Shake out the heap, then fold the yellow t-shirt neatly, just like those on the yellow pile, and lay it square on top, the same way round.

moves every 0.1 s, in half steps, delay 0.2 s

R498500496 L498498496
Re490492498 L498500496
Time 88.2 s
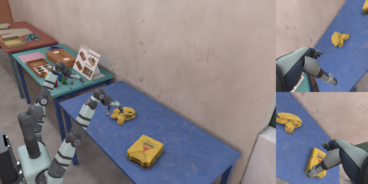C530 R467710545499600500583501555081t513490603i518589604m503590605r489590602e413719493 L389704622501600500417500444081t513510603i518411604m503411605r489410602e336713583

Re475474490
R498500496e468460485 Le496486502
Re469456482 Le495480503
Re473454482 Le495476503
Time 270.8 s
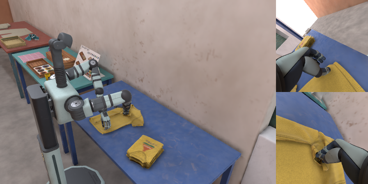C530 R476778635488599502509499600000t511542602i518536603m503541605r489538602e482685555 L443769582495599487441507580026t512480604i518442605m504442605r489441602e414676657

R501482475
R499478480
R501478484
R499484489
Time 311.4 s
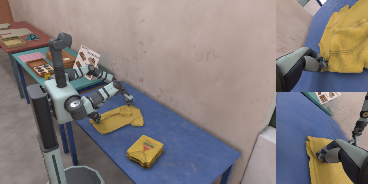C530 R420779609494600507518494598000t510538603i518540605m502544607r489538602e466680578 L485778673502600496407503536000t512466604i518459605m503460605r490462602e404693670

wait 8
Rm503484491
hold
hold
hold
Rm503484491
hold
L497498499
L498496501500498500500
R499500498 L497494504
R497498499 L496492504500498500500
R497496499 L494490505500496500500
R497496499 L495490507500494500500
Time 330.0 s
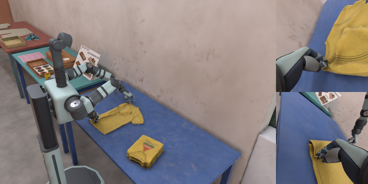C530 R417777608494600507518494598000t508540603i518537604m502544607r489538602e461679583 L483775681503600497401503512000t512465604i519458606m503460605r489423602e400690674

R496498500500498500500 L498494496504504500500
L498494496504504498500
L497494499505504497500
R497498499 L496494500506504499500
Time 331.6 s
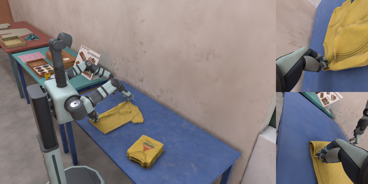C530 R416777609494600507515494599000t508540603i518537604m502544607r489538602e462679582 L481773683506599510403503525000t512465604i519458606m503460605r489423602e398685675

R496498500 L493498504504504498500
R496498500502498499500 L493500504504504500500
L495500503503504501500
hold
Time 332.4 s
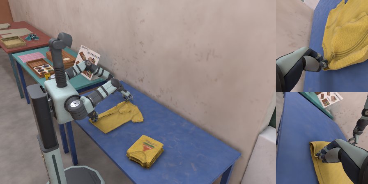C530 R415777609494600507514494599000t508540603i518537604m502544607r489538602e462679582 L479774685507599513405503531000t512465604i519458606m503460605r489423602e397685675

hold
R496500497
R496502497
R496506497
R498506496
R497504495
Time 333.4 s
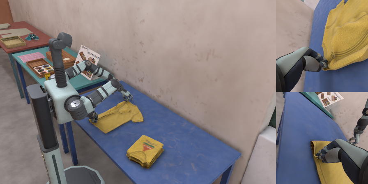C530 R415779609494600507514493599000t508540603i518537604m502544607r489538602e462680582 L479774685507599513405503531000t512465604i519458606m503460605r489423602e397685676

R498502496t510536475i497479487
Rt508527484i498486492m502489493r500503500e511506490
Rt505505496i500503499m502501497r499510501
Rt504486501i500512501m502510499r499516500
Rt504482502i500518502m503510499r500513500
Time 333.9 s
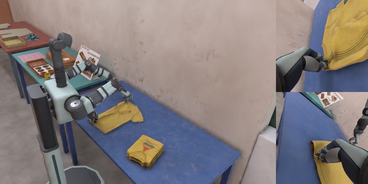C530 R415779609494600507514493599000t509540603i518538604m501545607r489539602e462681582 L479774685507599513405503531000t512465604i519458606m503460605r489423602e397685676

Rt505480503i499518501m502508499r501508499
Rt502489501i500510500m502506499r501504500
Rt500498500i500502500m500502500
Ri500498500m499499500
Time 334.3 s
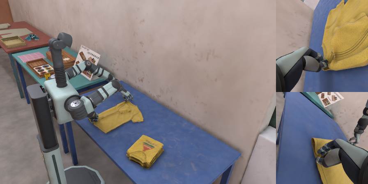C530 R415779609494600507514494599018t512525604i518555605m503555605r489554602e463681582 L479774685507599513405503531000t512465604i519458606m503460605r489423602e397685676

hold
hold
R496498497500500500500
hold
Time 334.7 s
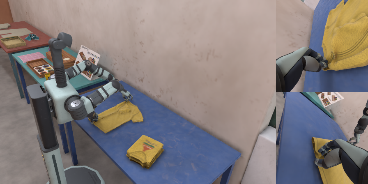C530 R415779609494600507514494599021t512522604i517556605m503556605r490556602e463681582 L479774685507599513405503531000t512465604i519458606m503460605r489423602e397685676

hold
R499498498
hold
hold
R498492496
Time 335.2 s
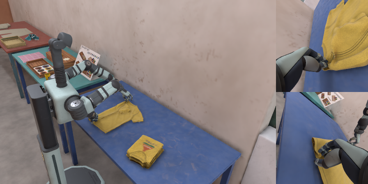C530 R415779609494600507514494599021t512522604i517556605m503556605r490556602e463681582 L479774685507599513405503531000t512465604i519458606m503460605r489423602e397685676

R498486496
R498474496
R500464496
R504458496
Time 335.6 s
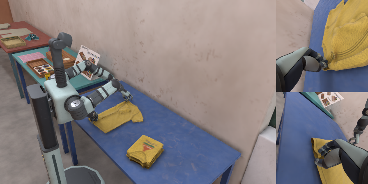C530 R415778609494600507514494599021t512522604i517556605m503556605r490556602e463680582 L479774685507599513405503531000t512465604i519458606m503460605r489423602e397685676

R515454499501500502500
R544452507500500504500
R569454517
R579466527502500504500
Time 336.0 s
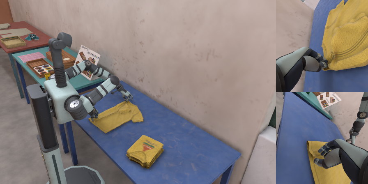C530 R417769609494600507514494599021t512522604i517556605m503556605r490556602e463671579 L479774685507599513405503531000t512465604i519458606m503460605r489423602e397685676

R575480538e551506418
R573488546503502501500
R570492550
R571494552502502499500
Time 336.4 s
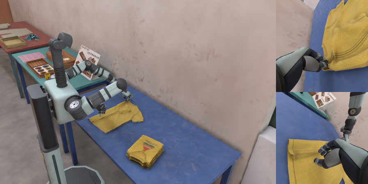C530 R433762615491599508514494599021t512522604i517556605m503556605r490556602e476667559 L479774685507599514405503531000t512465604i519458606m503460605r489423602e397685676

R574496553502502499500
R574496554503502501500
R574496557504504500500
R571496556
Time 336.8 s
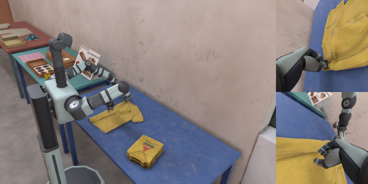C530 R448761627491599509516493599021t512522604i517556605m503556605r490556602e479668554 L479774685507599513405503531000t512465604i519458606m503460605r489423602e397685676

R570498554502502499500e501524515
R568498555504502498500
R566500556504504498500
R564506555
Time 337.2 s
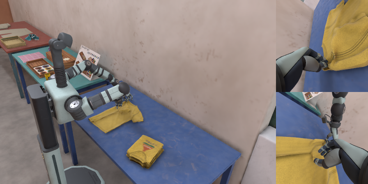C530 R464761639491599510518491598021t512522604i517556605m503556605r490556602e479672555 L479774685507599513405503531000t512465604i519458606m503460605r489423602e397685676

R561514554501504497500
R557522554503504496500
R552528554503504496500
R547530548
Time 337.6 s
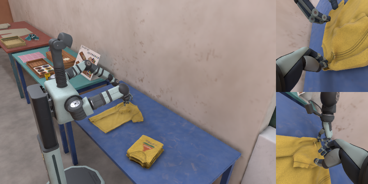C530 R479763652492599512520490597021t512522604i517556605m503556605r490556602e477678563 L479774685507599514405503531000t512465604i519458606m503460605r489423602e397685676

R539528541502504499500
R529524530
R522518522
R516510514503502496500
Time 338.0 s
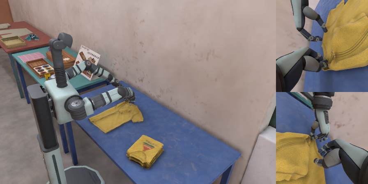C530 R489770663494599513522489597021t512522604i517556605m503556605r490556602e472689572 L479774685507599513405503531000t512465604i519458606m503460605r489423602e397685676

R508504507
R503502501
hold
R498498496
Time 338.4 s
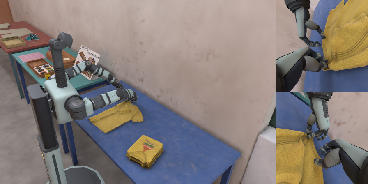C530 R493773667495599513523488597021t512522604i517556605m503556605r490556602e469696577 L479774685507599513405503531000t512465604i519458606m503460605r489423602e397685676

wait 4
R500496496
hold
hold
hold
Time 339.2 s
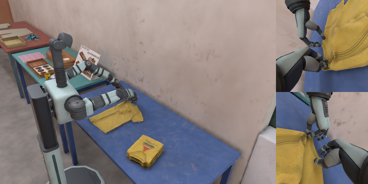C530 R493773668495599514523488596021t512522604i517556605m503556605r490556602e469696577 L479774685507599513405503531000t512465604i519458606m503460605r489423602e397685676

R498504496498500501500
R498510496
R496516497498500501500
R496522497496500502500
R496524497496500500500
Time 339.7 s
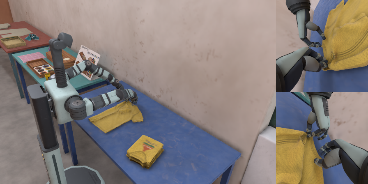C530 R493774668495599513523489597021t512522604i517556605m503556605r490556602e468697577 L479774685507599513405503531000t512465604i519458606m503460605r489423602e397685676

R496522497496500500500
R496516497
R498512496498500501500
Rt500501500r500499500
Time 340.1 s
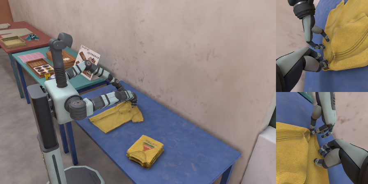C530 R493780668494599510523492597021t512522604i517556605m503556605r490556602e465702580 L479774685507599513405503531000t512465604i519458606m503460605r489423602e397685676

R497502495t501507499i500497500m500499500r500495500
Rt501512497i500494498m500497499
Rt501513496i500493498m500496499
Rt500507498i500496499r500497500
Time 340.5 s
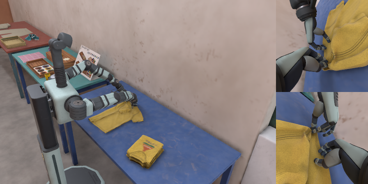C530 R493781668494599509523493597019t513524604i517555605m503556605r489555602e463705581 L479774685507599514405503531000t512465604i519458606m503460605r489423602e397685676

Rt500500501i500500501m500499501
Rt500496502i500502501
Rt500496502r500498500
Rm500499500r500497500
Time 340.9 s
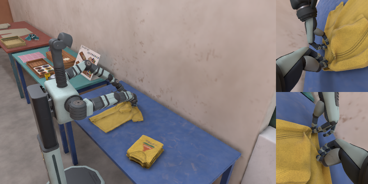C530 R493781668494599509523493597006t513533602i517550604m503552605r489550603e463705581 L479774685507599513405503531000t512465604i519458606m503460605r489423602e397685676

Rt499497501 L499498498500502500500
hold
Rt499497501i500500501 L497498499500502500500
L497498499498502501500
L497498499498504501500
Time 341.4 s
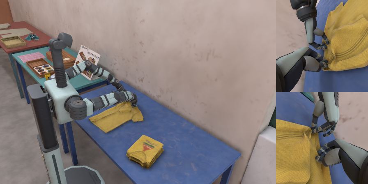C530 R493781668494599509523493597008t513531603i517551604m503552605r489547603e463705581 L479774685508599513405503532000t512465604i519458606m503460605r489423602e397685676

Rr500499500 L497498499500504500500
L496498500500506500500
L496498500498506501500
L496498502498506501500
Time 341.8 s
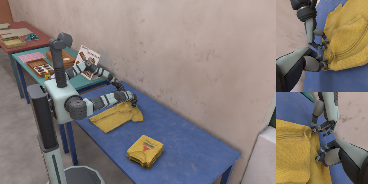C530 R493781668494599509523493597008t513531603i517551605m503551605r489547603e463705581 L479774685508599512406503535000t512465604i519458606m503460605r489423602e396685676

L498498501500506500500
L498498501500506500500
L496500500498508501500
L496498502498508501500
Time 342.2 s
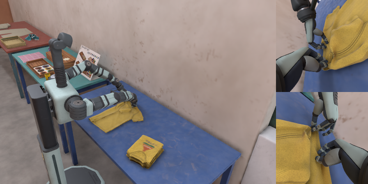C530 R493781668494599509523493597008t513531603i517551605m503551605r489547603e463705581 L478774686508599511408503539000t512465604i519458606m503460606r489423602e396686676

L496498502498506501500
L496498500498506501500
L496498502500506500500
L496498502500506500500
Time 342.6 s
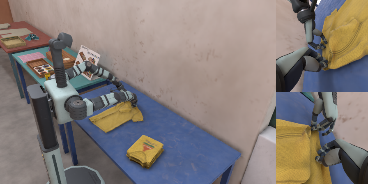C530 R493781668494599509523493597008t513531603i517551605m503551605r489547603e463705581 L477774687507599509410503544000t512465604i519458606m503460606r489423602e397687676

L496498502498508501500
L496498502498508501500
L497500499498506501500
L498500501498506501500
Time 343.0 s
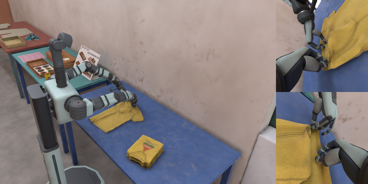C530 R493781668494599509523493597008t513531603i517551605m503551605r489547603e463705581 L477774688508599508413503548000t512465604i519458606m503460606r489423602e397688676

L496498502498506501500
L496498502500506500500
L496498502500508500500
L496498502498508501500
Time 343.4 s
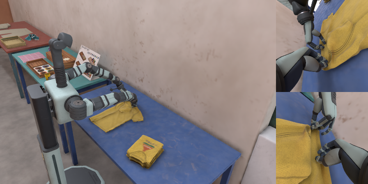C530 R493781668493599509523493597008t513531603i517551605m503551605r489547603e463705581 L477774688507600506415503552000t512465604i519458606m503460606r489423602e397690675

L496500502499506503500
L497500499499506503500
L497500499498508501500
L496500502498508501500
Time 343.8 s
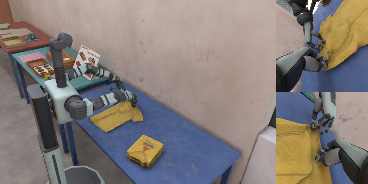C530 R493781668494599509523493597008t513531603i517551605m503551605r489546603e463705581 L476775689507600505418503557000t513464604i519458606m503460606r489423602e398692675

L496500502500506500500
L496498502500506500500
L496498502498506501500
L498498501498506501500
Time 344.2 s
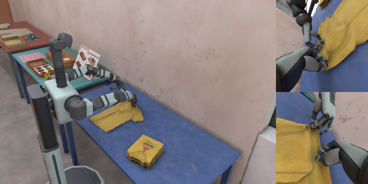C530 R493781668493599509523493597008t513531603i517551605m503551605r489546603e463705581 L476775690506600503421503561000t513464604i519458606m503460606r489423602e399694674

L497500499
L497498499500504500500
L497498499
L497500499500502500500
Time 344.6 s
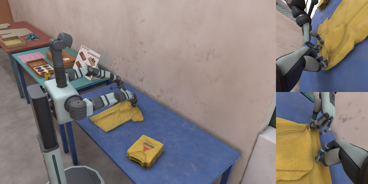C530 R493781668493599509523493597008t513531603i517551605m503551605r489546603e463705581 L476775691506600502423503564000t513464604i519458606m503460606r489423602e400697673

L497500499500502500500
hold
L499496498501502502500
hold
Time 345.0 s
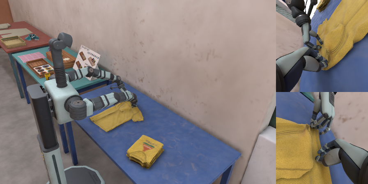C530 R493781668493599509523493597008t513531603i517551605m503551605r489546603e463705581 L476776691506600502424504565000t513464604i519458606m503460606r489423602e401698673

L496498497500500500500
hold
hold
hold
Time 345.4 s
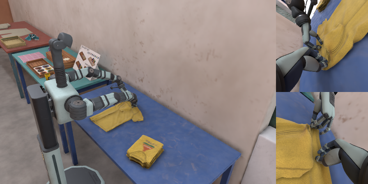C530 R493781668493599509523493597008t513531603i517551605m503551605r489546603e463705581 L476775691505600501425503566000t513464604i519458606m503460606r489423602e401699672

L498498496
L496500497499500503500
L496504497496500504500
L496506497496500504500
L496508497496500504500
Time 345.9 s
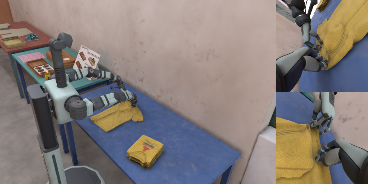C530 R493781668493599509523493597008t513531603i517551605m503551605r489546603e463705581 L475776691505600501425503566000t513464604i519458606m502460606r489423602e401700672

L496506497496500504500
L496504496
L495502494497500504500
L495500494
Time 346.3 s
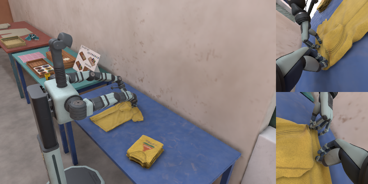C530 R493781668494599509523493597008t513531603i517551605m503551605r489546603e463705581 L475778692501600497425503566000t513464604i519458606m502460606r489423602e404707668

hold
hold
hold
hold
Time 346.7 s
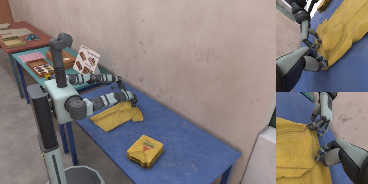C530 R493781668493599509523493597008t513531603i517551605m503551605r489546603e463705581 L475778692500600496425503566000t513464604i519458606m502460606r489423602e405711665

L492496497t501498499i499497499m501494499r500528501
L490494498t500507501i498492499m501489499r500523501
L490494498t500512500i498489498m502486498r501517499
L490494498t500515500i498489498m502488498
Lt500507500i500495500m500495500
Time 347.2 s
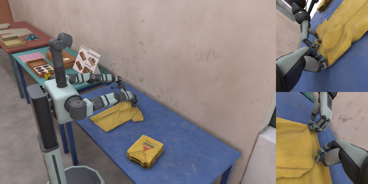C530 R493781668493599509523493597008t513531603i517551605m503551605r489546603e463705581 L475778692500600496425503566003t512467604i518452605m503451605r489444604e405710666

Lt500501500i501500501m499501501r500500499
hold
hold
hold
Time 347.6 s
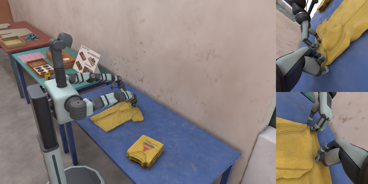C530 R493781668494599509523493597008t513531603i517551605m503551605r489546603e463705581 L474778693500600496425503566019t512476604i517445605m504445605r490446602e404709668

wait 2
R497494495 L496494496
R497486495 L496488497
R499474494 L496480497
R499464494500498500500 L496474496
R500456491500490500500t500495501i500503500m500503501r500508499 L496470496
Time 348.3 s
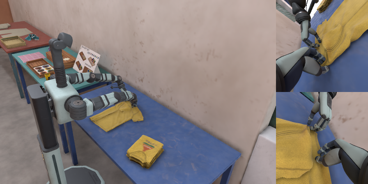C530 R493780668493599509523493597009t513529604i517551605m503551605r489546603e464703581 L474777693500600496425503566017t513475604i518446605m503446605r490446602e404709668

R502456486500482500500t500494501i500504500m500504501 L494466496
R507458479500480500500t500495500m500504500r500508500 L493466495498500501500
R508462471499478503500 L493466490496500502500
R512464462499478503500 L490468489497500504500
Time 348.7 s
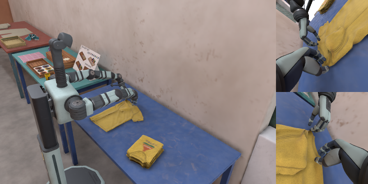C530 R493772667493599508516493598016t513525605i517553605m503554605r489552602e467696579 L474772693500600496425503566017t513475604i518446605m503446605r490446602e403702671

R514466457500480500500 L487468488497500504500
R518470451500480500500 L484470486497500504500
R520474447499480503500 L481470485496500502500
R522480446499482503500 L483472484496500502500
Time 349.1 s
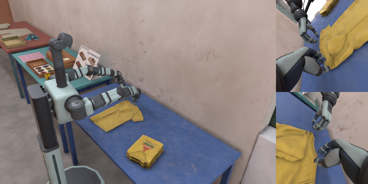C530 R496765660491599506501494600020t513523604i517555605m503556605r489556602e472690573 L473765692498600493425503566017t513475604i518446605m503446605r490446602e401694673

R520486450500484500500 L484476486
R514490461500488500500 L489484488499502503500
R507494474500492500500 L491490491
L495494494498500501500
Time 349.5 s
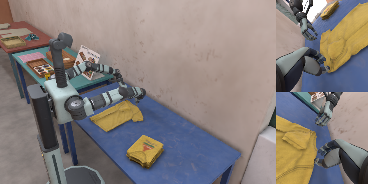C530 R501761650490599505487494599020t513523604i517555605m503556605r489556602e477686566 L469760690497600491424503565017t513475604i518446605m503446605r490446602e397686676

R500498496
hold
hold
R497498495 L500498496
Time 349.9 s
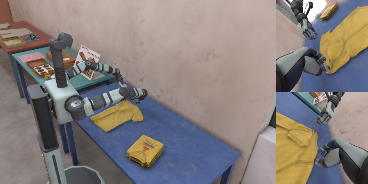C530 R502760647489599504484494598020t513523604i517555605m503556605r489556602e478685564 L469758689496599490425503566017t513475604i518446605m503446605r490446602e396685676

R501498488500502500500 L504498489 B501501502
R507498479 L509498482502502499500 B501502506
R512498470500504500500 L516498474502504499500 B502504510
R513498460500506500500e518496464 L520498465500506500500 B503506514
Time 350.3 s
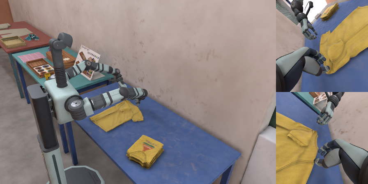C530 R502760646489599504484494599020t513523604i517555605m503556605r489556602e478685564 L469758688496599490425503566017t513475604i518446605m503446605r490446602e396685676

R516498452500506500500 L526498458500508500500 B505507516
R519500445500508500500 L531500455500508500500 B505507519
R522500442500508500500 L535498449500508500500 B505508520
R522498437500508500500 L534496447500508500500 B505509521
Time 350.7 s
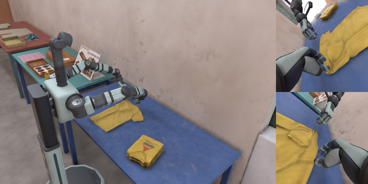C530 R502760646489599505484494599020t513523604i517555605m503556605r489556602e482682563 L469758688496599491425503566017t513475604i518446605m503446605r490446602e396685677

R520496438500508500500 L532496448500508500500 B505508521
R519498444500508500500 L530498453499508498500 B505508520
R520498450500506500500 L528500457499506498500 B505507518
R517500458498506501500 L521500462500506500500 B504506515
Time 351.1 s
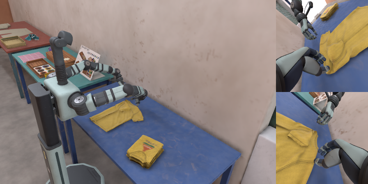C530 R502760646489599505484494599020t513523604i517555605m503556605r489556602e485678563 L469758688495599490425503566017t513475604i518446605m503446605r490446602e395686678

R512498467 L517498471 B503505512
R505498475500504500500 L512496478502502499500 B502503508
hold
R499498494
